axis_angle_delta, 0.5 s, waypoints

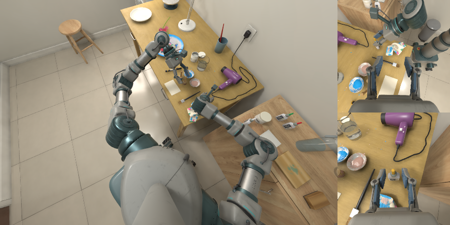R 563 116 34, 76 5 -65, 7 -100 1, 41. L 465 271 181, 0 -74 -67, -100 0 0, 56. Base. Camera 102 43 738, 26 25 -93, 69 -72 0

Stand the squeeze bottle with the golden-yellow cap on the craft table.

right position: -1.8 -0.1 1.8; rotation: 0.36 -0.93 -0.09 0.1; gripper: 4.2
left position: 0.0 0.0 0.0; rotation: 0.28 0.71 0.64 0.1
